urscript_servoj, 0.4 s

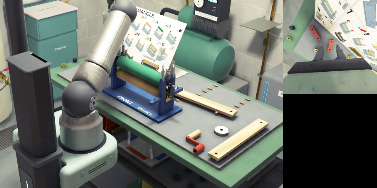R joints -18 56 50 56 -40 82 10, 561 417 164, 0 0 -100, 73 -69 0, 40. Torso joints 526. Base. Camera -645 -963 904, 62 61 -50, 71 -70 2
servoj([-0.3079, 0.9810, 0.8652, 0.9768, -0.6925, 1.4373, 0.1832])
rq_move(163)
set_torso([0.526])
set_base([0.000, 0.000, 0.0000])

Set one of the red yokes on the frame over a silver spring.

servoj([-0.4365, 1.1209, 0.8452, 0.9113, -0.7603, 1.3598, -0.0051])
set_base([0.000, 0.000, -0.0001])
